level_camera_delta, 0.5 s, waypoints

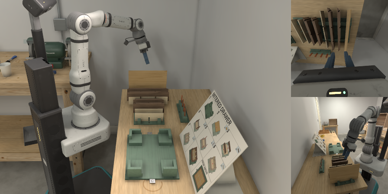R 14 632 1594, 29 95 -8, -10 11 99, 30. Camera 1717, 0 48 88, 100 -1 0

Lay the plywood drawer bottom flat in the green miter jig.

R516533522513510499499
